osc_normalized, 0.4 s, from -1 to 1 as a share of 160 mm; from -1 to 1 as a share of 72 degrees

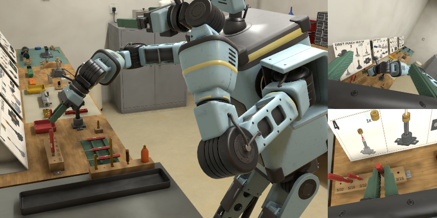R 630 -261 122, 70 0 -72, 1 -100 1, 9. L 415 66 494, 50 -86 -7, -85 -51 15, 110. Base. Camera 710 1072 618, -32 -88 -34, -94 34 0

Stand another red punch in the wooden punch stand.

[0.061, 0.003, -0.079, 0.007, 0.002, 0.001, 1.00, 0.000, 0.000, 0.000, 0.000, 0.000, 0.000, -1.00, 0.000, 0.000, 0.000]
